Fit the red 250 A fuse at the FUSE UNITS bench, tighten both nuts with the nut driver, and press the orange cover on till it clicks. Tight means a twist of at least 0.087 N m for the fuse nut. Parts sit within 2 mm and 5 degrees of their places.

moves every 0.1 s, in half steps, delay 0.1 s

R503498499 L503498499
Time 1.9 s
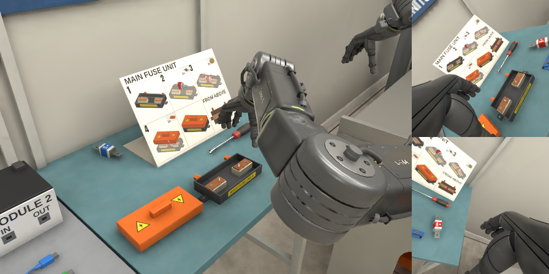C531 R606580481500600500457500590081t513490603i518589604m503590605r489590602l476588586e693527461 L521599420500600500543500410081t513510603i518411604m503410605r489410602l476412586e534560324

R503496499 L503494499
R503488499e499488502 L503486499e499488502
R504474498e499474502 L504474498e500474500
R504458498e499458502 L504458498e500458500
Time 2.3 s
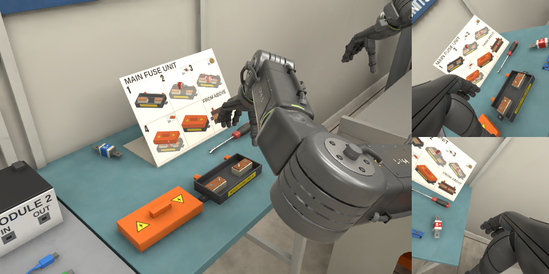C531 R606578482500600500457500590081t513490603i518589604m503590605r489590602l476588586e693525461 L521597420500600500543500410081t513510603i518411604m503410605r489410602l476412586e534558324

R505446499e500450500 L504446498e499452502
R504436500e501446498 L503434499e498448503
R503436499e501446498 L503434499e498448503
R503440499e498448499 L503440499e499450502
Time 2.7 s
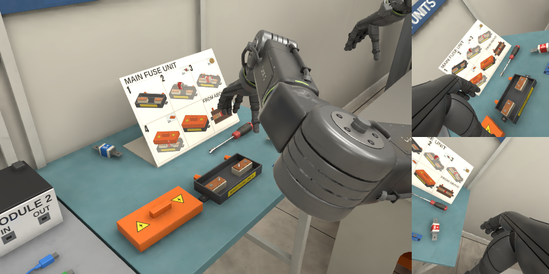C531 R607568482500600500457500590081t513490603i518589604m503590605r489590602l476588586e693516461 L521587420500600500543500410081t513510603i518411604m503410605r489410602l476412586e534549324

R503448499e499450502 L503448499e499450502
R504450498e499450502 L503450499e499450502
R504448498e499450502 L504448498e499450502
R504446498e500448500 L504446498e499450502
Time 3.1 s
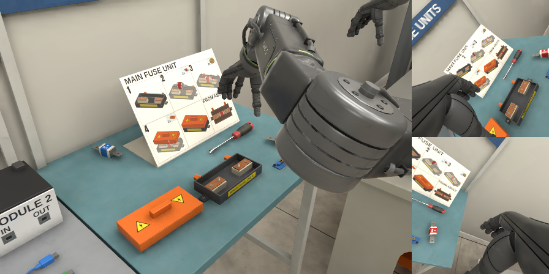C531 R607559482500600500457500590081t513490603i518589604m503590605r489590602l476588586e693507461 L521578420500600500543500410081t513510603i518411604m503410605r489410602l476412586e534540324

R503446499e498448499 L504446498e499450502
R503448499e497450501 L503446499e499450502
R503450499e499450502 L503448499e499450502
R503450499e499450502 L503448499e499450502
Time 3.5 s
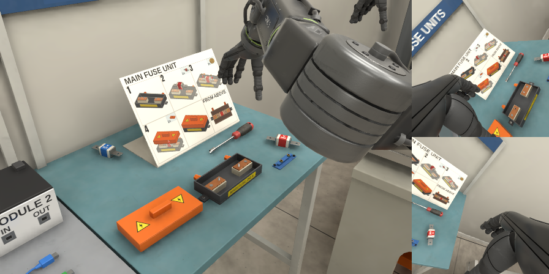C531 R606550482500600500457500590081t513490603i518589604m503590605r489590602l476588586e693498461 L521569420500600500543500410081t513510603i518411604m503410605r489410602l476412586e534531324

R504450498e499450502 L503450499e499450502
R504450498e499450502 L504450498e499450502
R504450498e499450502 L504450498e500450500
R503456499e499450502 L504454498e500450500
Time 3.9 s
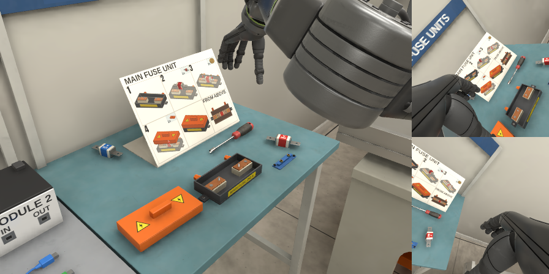C531 R606541481500600500457500590081t513490603i518589604m503590605r489590602l476588586e693489461 L521560420500600500543500410081t513510603i518411604m503410605r489410602l476412586e534522324

R503466499e498456503 L504466498e499456502
R504480500 L503480499
hold
hold
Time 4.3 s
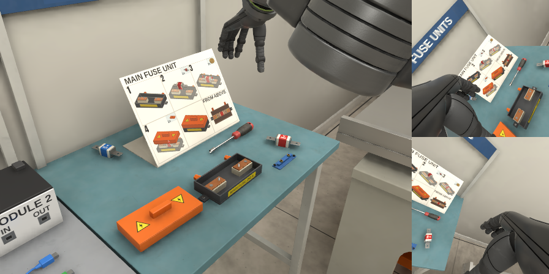C531 R606537482500600500457500590081t513490603i518589604m503590605r489590602l476588586e693484461 L521556420500600500543500410081t513510603i518411604m503410605r489410602l476412586e534517324

hold
hold
hold
R504498498 B501501505
B504502516
